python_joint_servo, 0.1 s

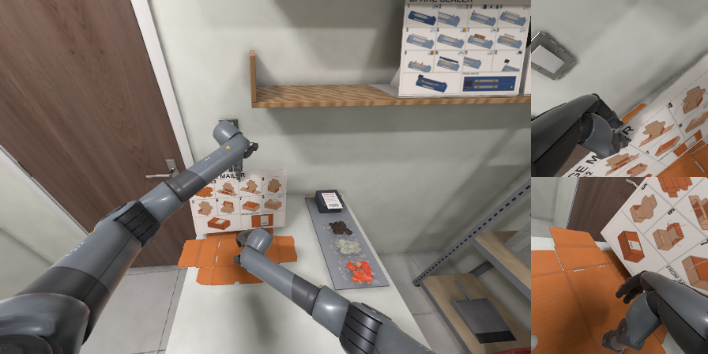R joints 36 -1 -61 59 14 -44 30, 544 156 852, -2 -1 -100, 77 64 -2, 62, tips 17 7 124, 27 86 125, 6 86 125, -16 87 121. L joints 57 36 -40 73 41 -84 46, 720 210 1120, -20 -2 -98, -96 -21 20, 0, tips 17 -38 123, 24 -52 125, 6 -52 124, -13 -51 121. Torso joints 818. Base. Head 8 38. Camera 136 13 1586, 78 11 -62, 14 -99 0
right.servo_j([0.625, -0.021, -1.071, 1.029, 0.249, -0.775, 0.516])
right.gripper.move(0.062)
right.move_thumb(0.017, 0.007, 0.124)
right.move_index(0.027, 0.086, 0.125)
right.move_middle(0.006, 0.086, 0.125)
right.move_ring(-0.016, 0.087, 0.121)
left.servo_j([0.986, 0.625, -0.694, 1.267, 0.721, -1.469, 0.802])
left.gripper.move(0.000)
left.move_thumb(0.017, -0.038, 0.123)
left.move_index(0.024, -0.052, 0.125)
left.move_middle(0.006, -0.052, 0.124)
left.move_ring(-0.013, -0.051, 0.121)
torso.move(0.818)
base.move(0.000, 0.000, 0.000)
head.move(0.140, 0.664)

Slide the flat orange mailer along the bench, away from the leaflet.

right.servo_j([0.629, -0.020, -1.080, 1.021, 0.248, -0.760, 0.531])
right.gripper.move(0.063)
left.servo_j([0.987, 0.624, -0.694, 1.270, 0.720, -1.473, 0.805])
left.move_thumb(0.023, -0.070, 0.107)
left.move_index(0.022, -0.031, 0.115)
left.move_middle(0.006, -0.045, 0.120)
left.move_ring(-0.013, -0.047, 0.120)
